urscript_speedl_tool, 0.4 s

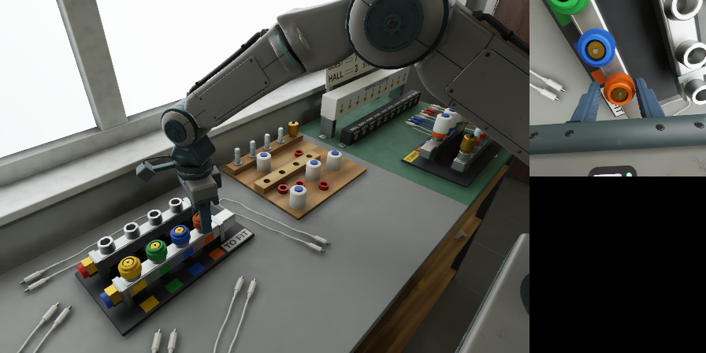R -132 479 523, -1 100 0, -46 0 89, 44. Base. Camera 571, 0 58 82, 100 0 0

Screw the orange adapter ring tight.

speedl(in_tool([0.000, 0.000, -0.001, 0.00, 0.01, -2.11]), a=5)
rq_move(152)
set_base([0.000, 0.000, 0.000])
